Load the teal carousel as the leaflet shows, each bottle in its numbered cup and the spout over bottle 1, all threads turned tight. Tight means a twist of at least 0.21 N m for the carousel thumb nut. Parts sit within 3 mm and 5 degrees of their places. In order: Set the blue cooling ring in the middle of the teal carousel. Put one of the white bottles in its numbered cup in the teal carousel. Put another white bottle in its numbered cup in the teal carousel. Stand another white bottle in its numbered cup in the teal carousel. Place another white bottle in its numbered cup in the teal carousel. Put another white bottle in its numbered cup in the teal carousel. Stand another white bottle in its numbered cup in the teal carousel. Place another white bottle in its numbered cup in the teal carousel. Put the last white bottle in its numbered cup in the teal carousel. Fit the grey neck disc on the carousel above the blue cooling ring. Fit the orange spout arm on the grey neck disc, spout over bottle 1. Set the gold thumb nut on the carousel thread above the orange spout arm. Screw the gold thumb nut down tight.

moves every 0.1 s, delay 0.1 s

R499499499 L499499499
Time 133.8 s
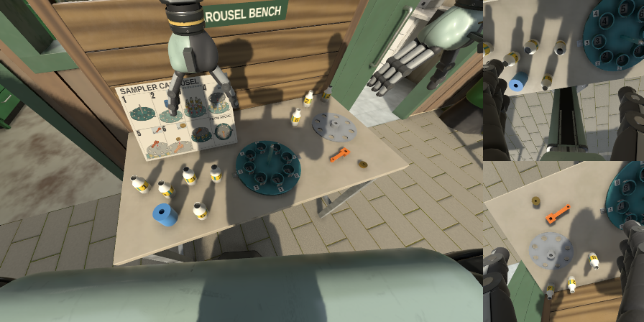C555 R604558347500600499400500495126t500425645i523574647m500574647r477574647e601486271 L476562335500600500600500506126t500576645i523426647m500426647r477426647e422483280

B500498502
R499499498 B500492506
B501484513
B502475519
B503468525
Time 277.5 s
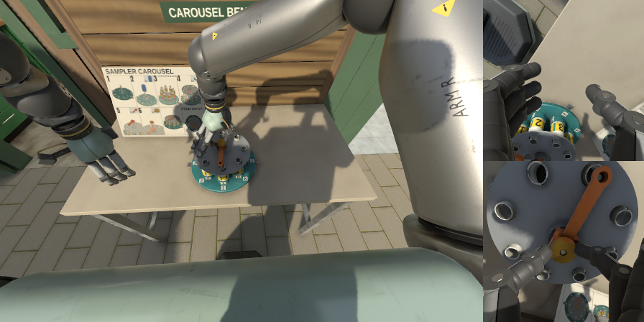C555 R480613349500600500413500451024t500478644i523592638m500520646r477595635e540508310 L410601313500600500441500580052t500536645i523466647m500466646r477466646e365519257

R502499500500538500500
R502499499500538500500t500513496m500480492r500497502
R502499499500535500500t500516494i500499501m500476489r500495503
R502499499500522500500t500519493m500472487
Rt500520492i500499500m500470485
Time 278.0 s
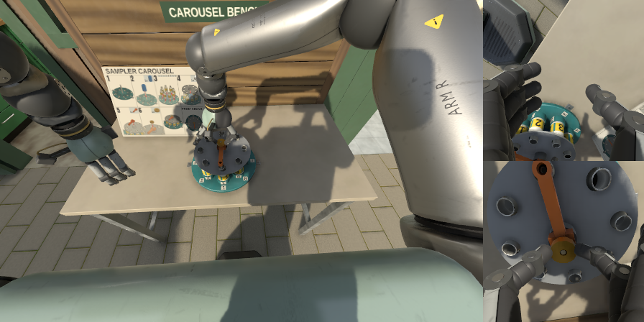C555 R480613349500600500402500518024t500478644i523589640m500520646r477588640e543513313 L410601313500600500441500580052t500536645i523466647m500466646r477466646e365519257

Rt500522490m500466482r500498501
R502498499500500500500t500524489i500502499m500463479r500498501
R502498500500502500500t500525488m500461477r500498501
R502498500500514500500r500498501e498501500
R502498499500526500500t500525488r500498501
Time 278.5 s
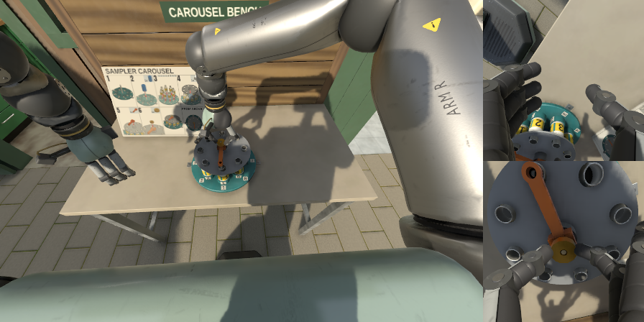C555 R480613349500600500403500525023t500479644i523586642m500519646r477584643e543514314 L410601313500600500441500580052t500536645i523466647m500466646r477466646e365519257

R502498499500532500500
R502498500500531500500
R502498499500519500500
R502498499500507500500
hold
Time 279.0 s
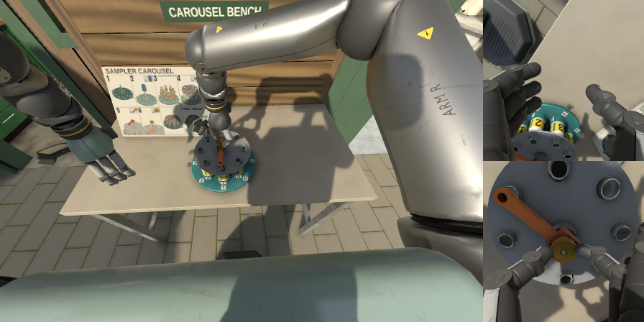C555 R480613349500600500426500567023t500479644i523588641m500520646r477582644e544517315 L410601313500600500441500580052t500536645i523466647m500466646r477466646e365519257

hold
R502498499500516500500
R502498499500529500500
R502498499500522500500e497503501
hold
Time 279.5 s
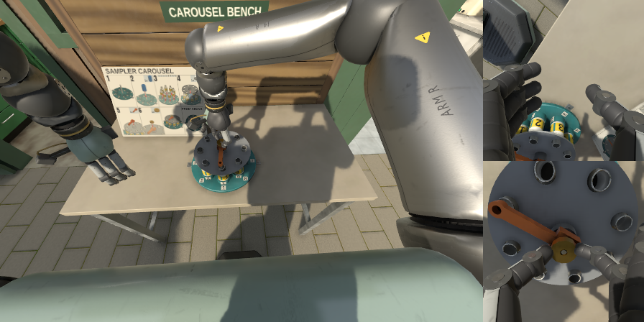C555 R480613349500600500442500582023t500479644i523588641m500520646r477582644e545519316 L410601313500600500441500580052t500536645i523466647m500466646r477466646e365519257

hold
hold
R503498499500516500500
R502498499500529500500
R502498499500522500500
